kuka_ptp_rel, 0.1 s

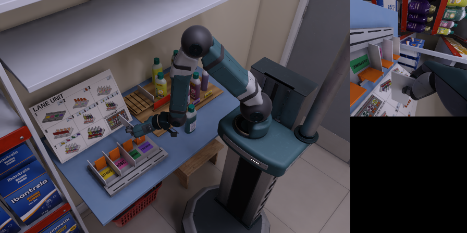R joints 51 36 141 -62 -68, 348 -393 1054, -4 -84 -54, 100 -5 1, 0, tips 14 41 123, 21 52 125, 4 54 125. Torso joints 796. Base. Camera 799 349 2022, -48 -50 -72, -73 69 1

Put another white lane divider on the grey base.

PTP_REL {A1 0.01, A2 5.42, A3 -0.58, A4 -5.57, A5 0.98}
